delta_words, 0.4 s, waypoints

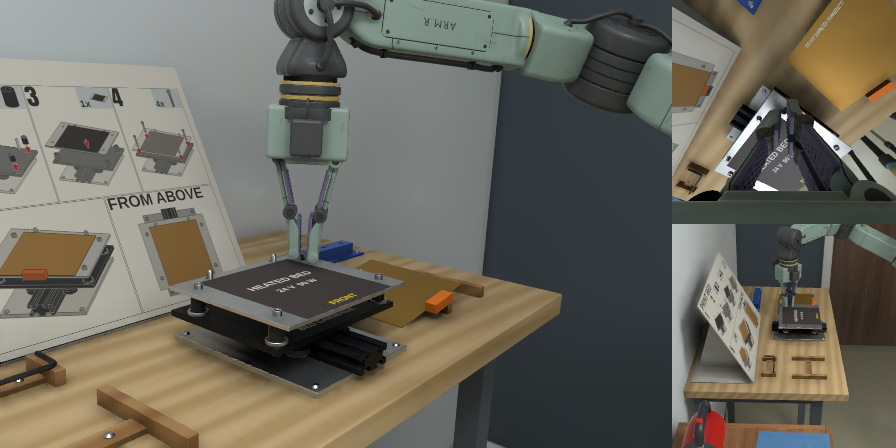R -27 175 698, 0 100 0, 100 0 -1, 6. Base. Camera 259, 1 21 98, 100 -5 0

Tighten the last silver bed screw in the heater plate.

R left 1 away 3 cw 18 close 6 B500500500
